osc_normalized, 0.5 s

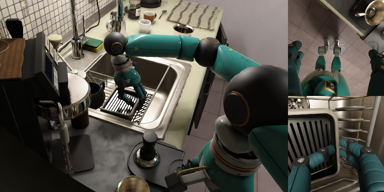R 422 -546 -20, -29 18 -94, -80 50 34, 2, tips 0 -9 142, 12 10 147, -12 10 147. L 434 -67 183, 0 0 -100, 0 -100 0, 126, tips 0 75 145, 12 -74 147, -12 -74 147. Camera 605 73 565, -25 -72 -64, -96 25 9

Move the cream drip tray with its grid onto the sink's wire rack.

[0.000, 0.000, 0.000, 0.000, 0.000, 0.000, 0.90, 0.000, -0.147, 0.067, 0.000, 0.173, 0.092, 0.000, 0.170, 0.092, 0.000, 0.000, 0.000, 0.000, 0.000, 0.000, -1.00, 0.000, 0.000, 0.000, 0.000, 0.000, 0.000, 0.000, 0.000, 0.000]
